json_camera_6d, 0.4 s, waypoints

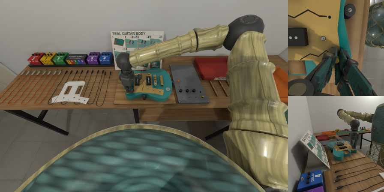R -96 -40 705, 0 57 82, -28 79 -55, 8. Base. Head 7 55. Camera 635, 0 -57 -82
{"arm": {"position": [-0.096, -0.040, 0.705], "rotation": [0.960, 0.231, -0.158, -0.279, 0.787, -0.549], "gripper": 0.008}, "base": [0.000, 0.000, 0.000], "head": [0.119, 0.960]}

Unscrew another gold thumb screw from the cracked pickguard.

{"arm": {"position": [-0.096, -0.041, 0.704], "rotation": [0.960, 0.230, -0.158, -0.279, 0.787, -0.549], "gripper": 0.020}, "base": [0.000, 0.000, 0.000], "head": [0.119, 0.959]}
